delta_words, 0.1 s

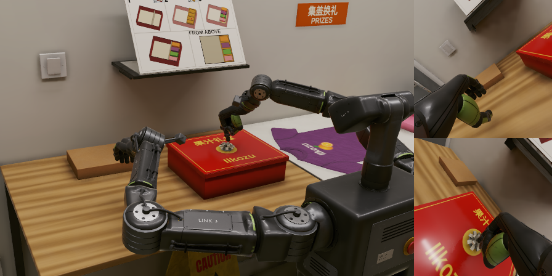R 96 596 1493, 1 100 0, -77 1 64, 0, tips 21 44 80, 18 46 124, 6 44 74, -10 40 66, -22 38 60. L -195 616 1290, -17 93 33, 44 37 -82, 40, tips 15 -20 124, 21 -74 125, 4 -75 125, -12 -75 121, -28 -77 109. Base. Camera 731, 1 37 93, 100 -4 0

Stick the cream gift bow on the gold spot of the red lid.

R down 4t500501501i500502501m500500500r500500500l500500500 L right 0 open 1t500500500i500500500m500500500r500500500l500501500
